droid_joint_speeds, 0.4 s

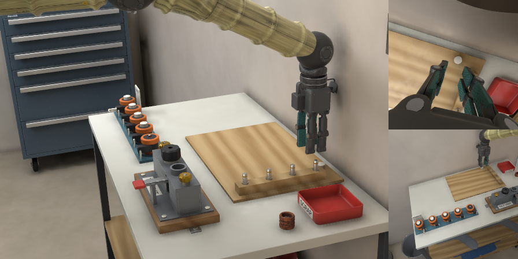R joints 96 21 39 47 -47 -62 14, 991 -324 78, -1 1 -100, -4 -100 -1, 35. Torso joints 810. Camera 311 -1546 686, 28 88 -38, 95 -32 -6

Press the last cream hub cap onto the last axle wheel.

[-0.07, -0.03, 0.01, -0.13, 0.03, -0.02, -0.07, 0.69, 0.000]
